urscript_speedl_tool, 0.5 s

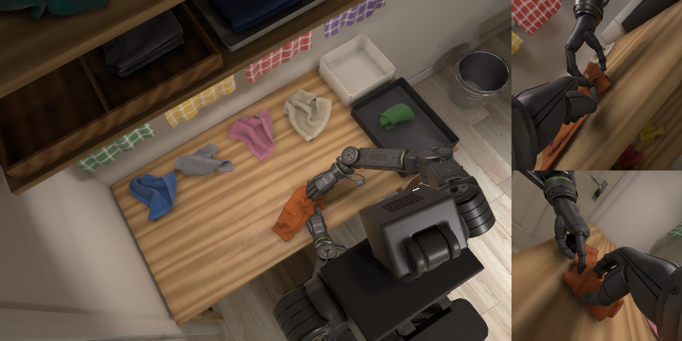R 92 1444 461, -27 95 -17, -81 -32 -49, 41, tips 12 13 104, 17 67 105, 3 66 105, -11 66 102, -23 68 92. L 83 1483 375, -9 93 37, 21 38 -90, 0, tips 28 -66 80, 24 -92 102, 5 -33 54, -8 -31 50, -18 -31 46. Base. Camera 2288, -9 93 36, 100 10 0

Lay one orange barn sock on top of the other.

speedl(in_tool([0.000, -0.009, 0.031, -0.03, 0.00, 0.00]), a=5) # right
rq_move(124) # right
set_thumb([0.000, 0.000, 0.000]) # right
set_index([0.000, 0.000, 0.000]) # right
set_middle([0.000, 0.000, 0.000]) # right
set_ring([0.000, 0.000, 0.000]) # right
set_little([0.000, 0.000, 0.000]) # right
speedl(in_tool([0.000, 0.000, 0.000, 0.00, 0.00, 0.00]), a=5) # left
rq_move(255) # left
set_thumb([0.000, 0.000, 0.000]) # left
set_index([0.000, 0.000, 0.000]) # left
set_middle([0.000, 0.000, 0.000]) # left
set_ring([0.000, 0.000, 0.000]) # left
set_little([0.000, 0.000, 0.000]) # left
set_base([0.000, 0.000, 0.000])
